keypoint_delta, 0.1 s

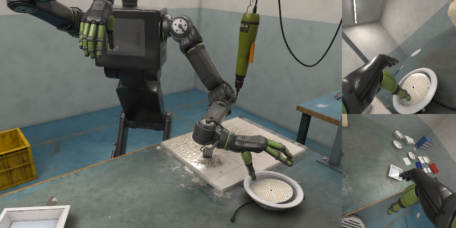R -192 185 860, 0 100 0, -17 0 -99, 96, tips 15 -12 123, 21 106 124, 4 106 125, -13 107 122, -28 104 102. L 302 496 710, 62 76 -20, -71 66 25, 96, tips 15 12 123, 21 -105 125, 4 -106 125, -13 -107 122, -28 -104 102. Camera 591, 1 41 91, 100 -2 0

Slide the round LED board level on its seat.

R500500500500500500500500500 L505503496504498499503495503t500500500i500499500m500500500r500500500l500500500
